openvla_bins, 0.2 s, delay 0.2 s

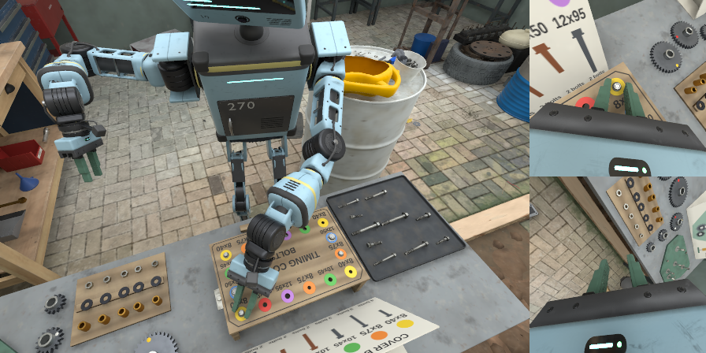R -501 -5 764, 7 90 42, -8 43 -90, 33. L -56 327 648, -29 94 16, -90 -32 29, 23. Base. Camera 838, -2 -64 -77

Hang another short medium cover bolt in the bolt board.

128 128 128 128 128 128 76 129 125 126 128 128 128 63 128 128 128
